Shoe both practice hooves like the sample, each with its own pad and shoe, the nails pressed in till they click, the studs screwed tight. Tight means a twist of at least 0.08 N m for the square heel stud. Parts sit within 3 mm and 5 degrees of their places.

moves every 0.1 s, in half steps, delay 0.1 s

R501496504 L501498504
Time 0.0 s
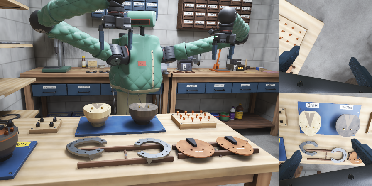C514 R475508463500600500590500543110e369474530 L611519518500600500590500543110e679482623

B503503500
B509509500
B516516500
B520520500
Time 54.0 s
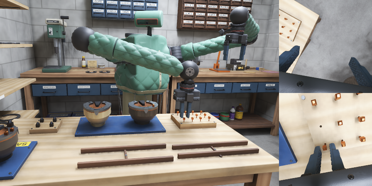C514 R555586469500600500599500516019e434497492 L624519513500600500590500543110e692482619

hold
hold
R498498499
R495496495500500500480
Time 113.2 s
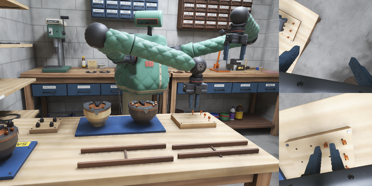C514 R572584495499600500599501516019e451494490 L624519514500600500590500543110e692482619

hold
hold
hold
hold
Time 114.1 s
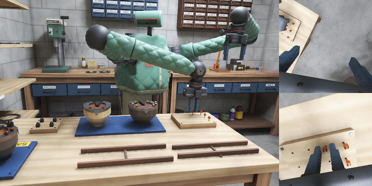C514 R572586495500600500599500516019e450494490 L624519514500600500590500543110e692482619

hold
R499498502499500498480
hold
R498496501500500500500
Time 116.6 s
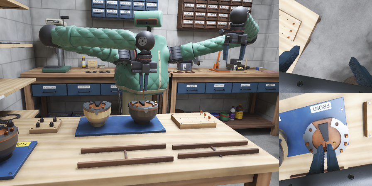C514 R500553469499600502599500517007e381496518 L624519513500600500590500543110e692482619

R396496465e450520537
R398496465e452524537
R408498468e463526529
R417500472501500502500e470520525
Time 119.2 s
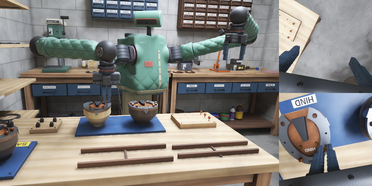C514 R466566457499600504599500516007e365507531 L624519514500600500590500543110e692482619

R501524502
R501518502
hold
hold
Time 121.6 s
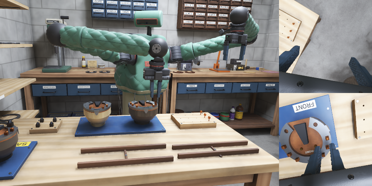C514 R525561471499600502599501517019e407490503 L624519513500600500590500543110e692482619

R606518528498500499500
R601524527e605500461
R602528529e607500465
R601528527
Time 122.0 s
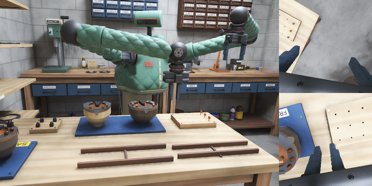C514 R548566476499600502599501517019e428488496 L624519513500600500590500543110e692482619

R601530527498500499500
R601530527
R597528526e609514481
R588528525e598514486
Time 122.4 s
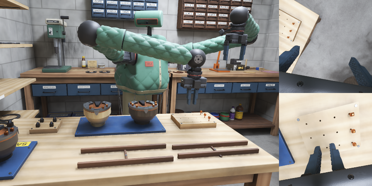C514 R570573481499600501599501517019e449490491 L624519513500600500590500543110e692482619

R573532521499500498500e588522489
R549540513
R525546507
R509544504
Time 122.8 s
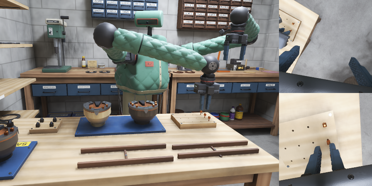C514 R584581485500600501599500516019e462494489 L624519514500600500590500543110e692482619

R498526501
R496506501
hold
hold
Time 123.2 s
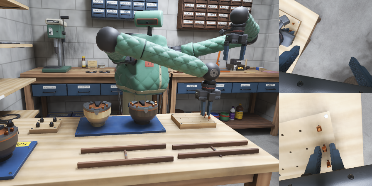C514 R585586485500600501599500516019e463496488 L624519514500600500590500543110e692482619

hold
hold
hold
R496498499
hold
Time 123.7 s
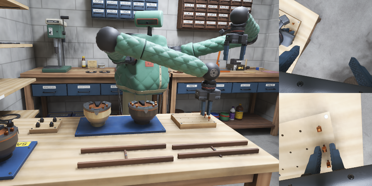C514 R585586485500600501599500516019e462496488 L624519514500600500590500543110e692482619

hold
hold
R496498501498500499480
hold
R498496501500500500500
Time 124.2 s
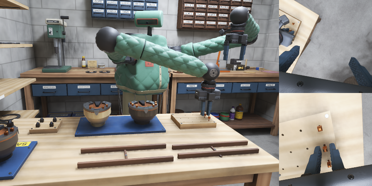C514 R584587485500600500599500516019e462496489 L624519514500600500590500543110e692482619

hold
hold
hold
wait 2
R498470501
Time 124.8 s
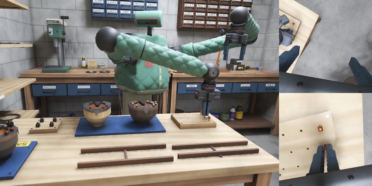C514 R584586485500600500599500516007e462496489 L624519514500600500590500543110e692482619

R496442499
R479422498e483470507
R457420494e463468509
R432434486e440478509
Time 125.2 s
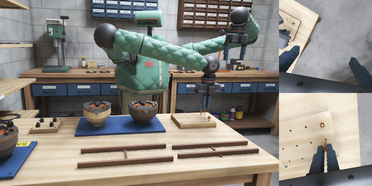C514 R581574484500600500599500516007e456489490 L624519514500600500590500543110e692482619

R409456480500500500500
R397466475
R395466476498500501500
R400464479e414502519
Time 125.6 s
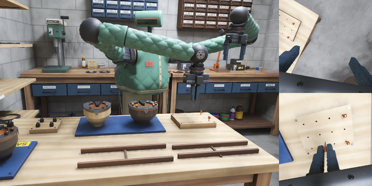C514 R562565480501600499599499516007e435487494 L624519514500600500590500543110e692482619

R401464481e415500522
R400464479500500500500e416502526
R400466479e418508528
R400472479498500501500e421512529
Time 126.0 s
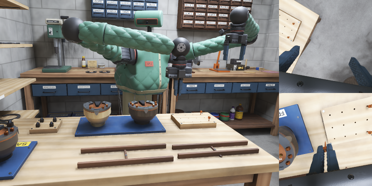C514 R540557475501600499599499517007e414487501 L624519514500600500590500543110e692482619

R398476477e420518531
R396486478e422524533
R396492478498502501500e425524536
R396496478e428528537
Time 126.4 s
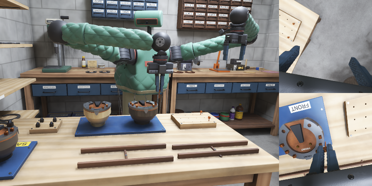C514 R518554470501600498599499516007e394491510 L624519513500600500590500543110e692482619

R398496479498500501500e432530538
R398496479e433526542
R396496478e435528543
R398496479500500500500e443530541
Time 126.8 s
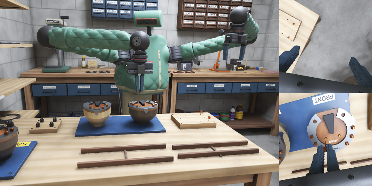C514 R495554465502600496599499516007e377497521 L624519513500600500590500543110e692482619

R396496478498500501500e446532543
R396498478498500501500e448532544
R398496479e454530542
R396496478498500501500e460526541
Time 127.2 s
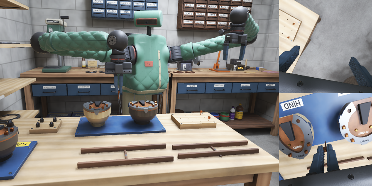C514 R472554460502600496599498516007e364505533 L624519513500600500590500543110e692483619

R400496479
R407498481
R418502484
R443510489498500501500
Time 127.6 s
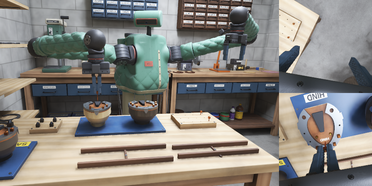C514 R453554455503600495599498516007e356510541 L624519513500600500590500543110e692482619

R465518493
R485512498
R496502501
hold
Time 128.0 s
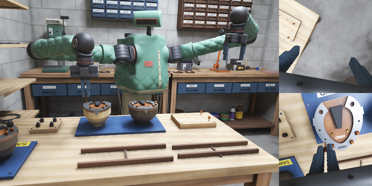C514 R444557453502600495599499516007e353513545 L624519513500600500590500543110e692483619

R501496504
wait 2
R503496503
R506496505
hold
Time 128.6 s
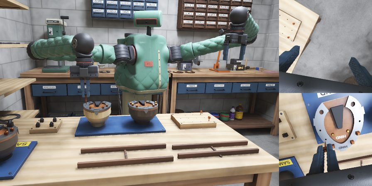C514 R444557453502600495599499516007e353513545 L624519513500600500590500543110e692482619

hold
hold
R499502502
R499508502
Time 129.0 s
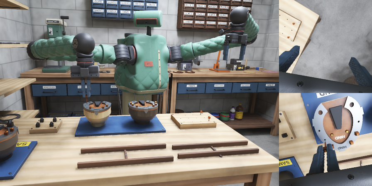C514 R445558453502600495599499516007e353513545 L624519513500600500590500543110e692482619

R501512502
R501514504
R501520504
R501526502
